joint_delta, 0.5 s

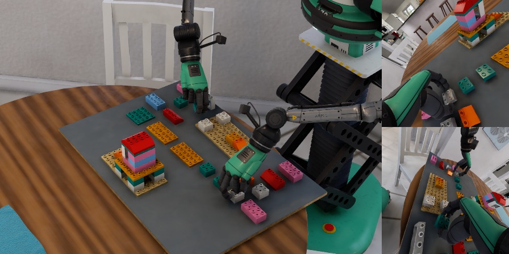R joints 103 55 -122 106 106 -28 -31, 469 -132 54, 0 0 -100, 38 92 0, 27, tips 15 26 124, 23 68 125, 6 68 125, -10 43 56, -22 42 51. L joints 73 49 -84 93 42 -54 57, 596 204 43, 0 0 -100, -100 0 0, 39, tips 15 -19 124, 24 -74 125, 7 -73 125, -10 -41 66, -21 -39 59. Torso joints 235. Base. Camera 1376 1079 1162, -46 -64 -62, -81 58 1

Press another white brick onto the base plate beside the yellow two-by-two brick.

R500500500500500500500485t501515496i500492498m500493498r500500500l500500500 L491495498488494515497475t500491499i499508499m500507499l500500500 B500500500
